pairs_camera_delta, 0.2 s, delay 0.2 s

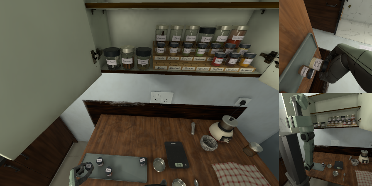R -373 537 749, 45 -14 88, -86 -31 40, 25, tips 19 26 148, 20 86 150, 8 54 76, -14 52 68. Base. Head 24 38. Camera 1004, 0 -79 -62

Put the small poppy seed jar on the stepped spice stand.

position x=+53 y=-71 z=-24 rotation rx=+0.3 ry=+0.3 rz=+0.0 grip=-15 thumb thumb_x=+2 thumb_y=+26 thumb_z=-7 index index_x=+4 index_y=-26 index_z=-6 middle middle_x=+0 middle_y=+0 middle_z=+0 ring ring_x=+0 ring_y=+0 ring_z=+0 | base forward=+0 left=+0 turn_left=+0.0
